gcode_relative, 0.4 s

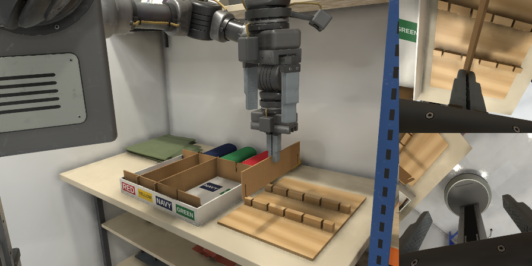R 382 -61 1151, 0 0 -100, 0 -100 0, 110. L 542 199 961, 0 0 -100, 50 -87 1, 2. Base. Camera 113 -545 1259, 28 92 -26, 95 -31 -6

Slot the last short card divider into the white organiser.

T2 G91 G1 X-65.9 Y83.4 Z-0.5 A0.2 B0.0 C-0.5 S0.3
